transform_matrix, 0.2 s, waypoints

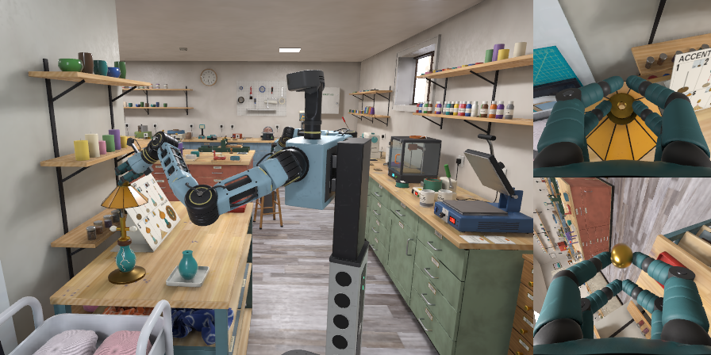R 456 -613 1147, 58 -57 -57, -34 47 -82, 19, tips 19 -18 131, 19 18 130, -19 6 127, -19 -6 127. L 649 336 1175, 81 11 -58, 14 -99 0, 2, tips 19 12 128, 19 -6 126, -19 -21 131, -19 20 131. Base. Camera -315 1232 1441, 40 -89 -21, -91 -41 1
right matrix: -0.736 -0.342 0.585 0.456 -0.673 0.466 -0.574 -0.613 -0.076 -0.816 -0.573 1.147; gripper: 0.019; thumb: 0.019 -0.018 0.131; index: 0.019 0.018 0.130; middle: -0.019 0.006 0.127; ring: -0.019 -0.006 0.127
left matrix: 0.572 0.138 0.808 0.649 0.077 -0.990 0.115 0.336 0.816 -0.004 -0.578 1.175; gripper: 0.002; thumb: 0.019 0.012 0.128; index: 0.019 -0.006 0.126; middle: -0.019 -0.021 0.131; ring: -0.019 0.020 0.131
base: 0.000 0.000 0.000

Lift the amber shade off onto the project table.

right matrix: -0.735 -0.343 0.585 0.456 -0.673 0.465 -0.574 -0.613 -0.075 -0.816 -0.573 1.148; gripper: 0.004; thumb: 0.019 -0.004 0.126; index: 0.018 -0.006 0.119; middle: -0.019 -0.004 0.121; ring: -0.019 0.005 0.122
left matrix: 0.576 0.076 0.814 0.627 0.041 -0.997 0.064 0.283 0.816 -0.003 -0.578 1.174; middle: -0.019 -0.006 0.126; ring: -0.019 0.005 0.125
base: 0.000 0.000 -0.001
